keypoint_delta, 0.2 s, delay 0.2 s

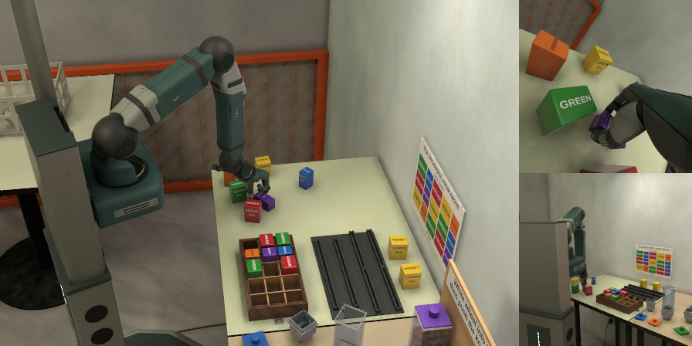R -22 1331 1629, 6 100 -6, 69 0 73, 17, tips 15 24 124, 15 68 126, 7 44 67. Base. Camera 1356, -1 60 80, 100 2 0

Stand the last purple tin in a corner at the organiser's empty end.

R500488500510501511490501490t500503499i500497499m500500503 B500500500
